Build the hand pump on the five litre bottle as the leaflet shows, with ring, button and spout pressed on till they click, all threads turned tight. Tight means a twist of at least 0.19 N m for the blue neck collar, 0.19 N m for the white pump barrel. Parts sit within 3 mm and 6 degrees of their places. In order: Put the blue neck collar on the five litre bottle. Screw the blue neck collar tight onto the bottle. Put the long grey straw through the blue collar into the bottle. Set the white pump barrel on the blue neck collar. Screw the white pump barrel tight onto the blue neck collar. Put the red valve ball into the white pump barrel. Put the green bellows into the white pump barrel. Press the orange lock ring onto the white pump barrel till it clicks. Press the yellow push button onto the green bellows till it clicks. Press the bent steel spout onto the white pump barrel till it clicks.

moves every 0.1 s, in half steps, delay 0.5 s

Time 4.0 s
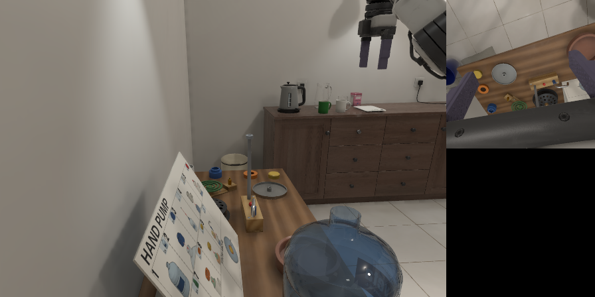C518 R605513464500600500496500400110e598497384

hold
R500494500
R500480500e500482500
R500464500e500464500
R500452500e500454500
R500450500e502454501
R500454500e502456501
R500466500e498462499
R500482500e498474496
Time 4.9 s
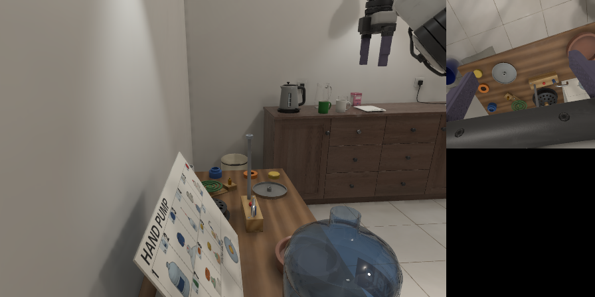C518 R605508464500600500496500400110e598493384

hold
hold
hold
hold
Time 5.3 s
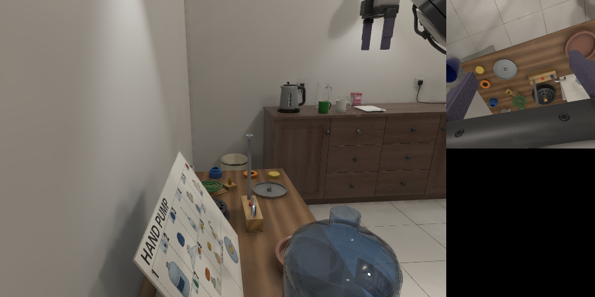C518 R605499464500600500496500400110e598484384

hold
B500499501
B501496503
B503492505
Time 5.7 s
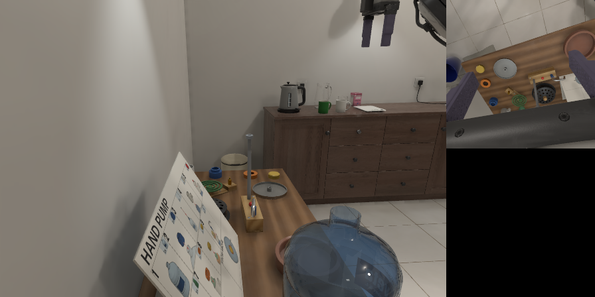C518 R605498464500600500496500400110e598483384

B504488508
B504484510
B505481512
B507478514
B508474517
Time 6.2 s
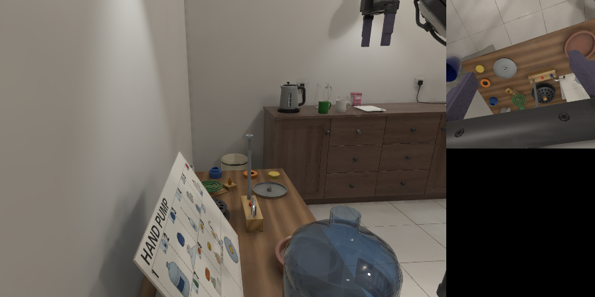C518 R604498464500600500497500400110e598483385

B509471519
B509469521
B510467522
B511464523
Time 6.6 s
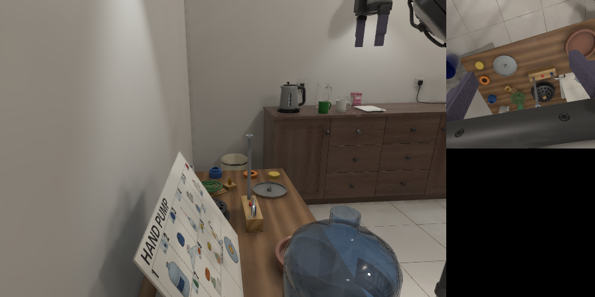C518 R600498468500600500500500400110e597483388

B512461525
B513460527
B513458528
B513457528
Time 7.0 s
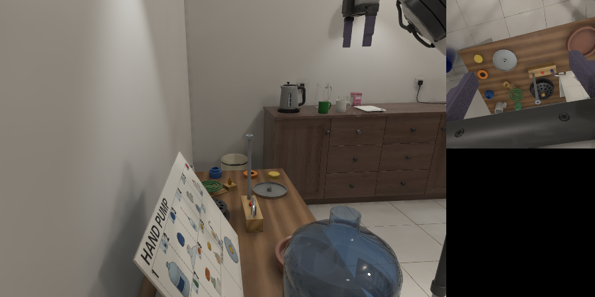C518 R594498472500600500505500400110e595483392

B513456529
B514455529
B515455529
B515455530
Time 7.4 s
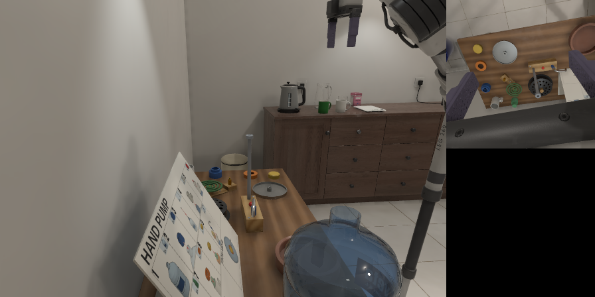C518 R584498479500600500514500401110e592483400

B514455530
B513455530
B513456529
B514457528
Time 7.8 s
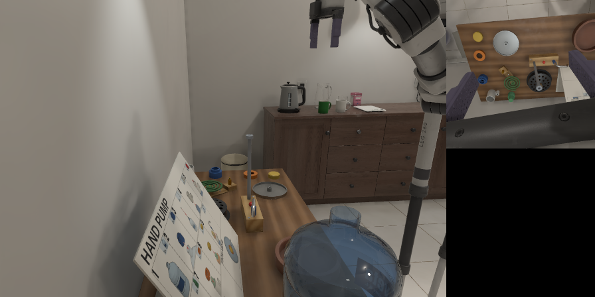C518 R572498486500600500522500403110e587483407

B513459527
B512460526
B512462525
B511464523
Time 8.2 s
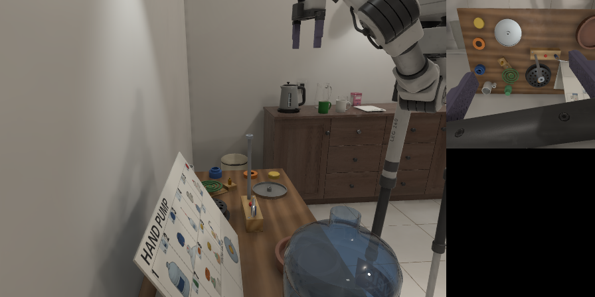C518 R561498491500600500531500405110e583483414

B510467522
B509470520
B509472518
B508475516
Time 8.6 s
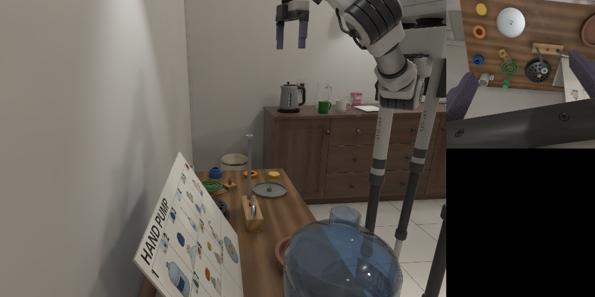C518 R550498495500600500538500408110e578483419

B506478514
B505482512
B504485510
B504489508
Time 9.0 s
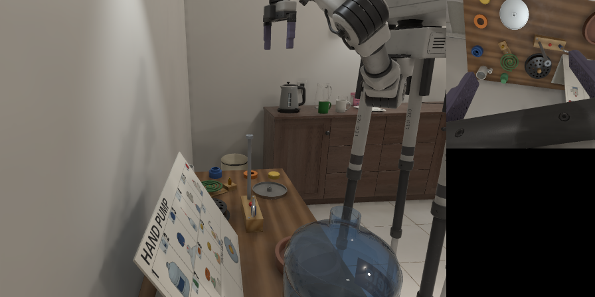C518 R541498497500600500544500410110e574483424

B502493505
B501496502
hold
hold
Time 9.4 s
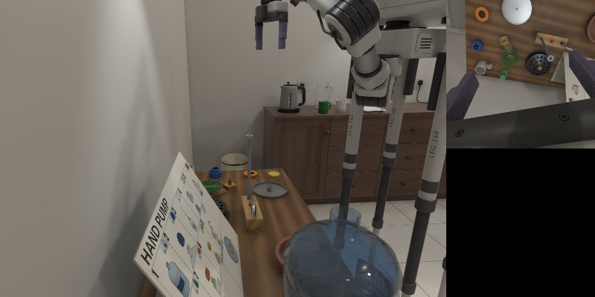C518 R536498498500600500547500412110e571483426

hold
hold
hold
R499504502500498500500
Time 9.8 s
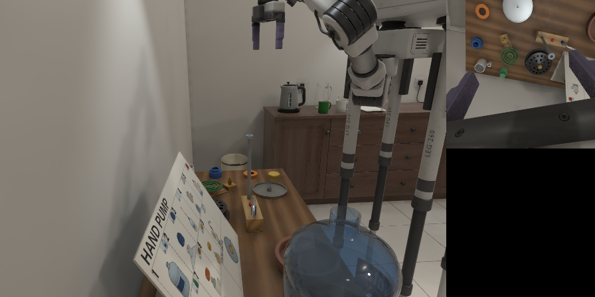C518 R535498499500600500548500412110e570483427

R490526510500490500500
R477550520500482500494
R467572530500474500500
R464584535500470500491
R461590536500468500500
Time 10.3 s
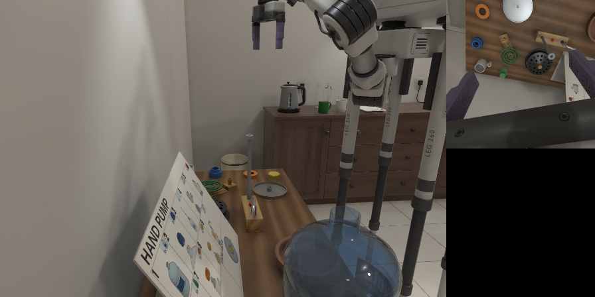C518 R535498499500600500548500412110e570483427

R461590536500466500497e468520513
R461590536502466501500e459530514
R460590537502466501496e448550516
R462592537499466502500e447550520
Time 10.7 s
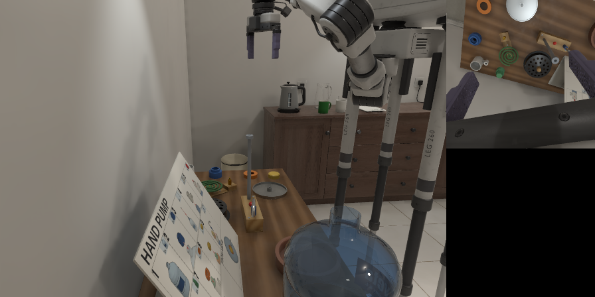C518 R530510503500600500561500421104e567484428

R462592537499468502497e456536525
R461590536502468501500
R461588536502466501497
R461590536500466500500
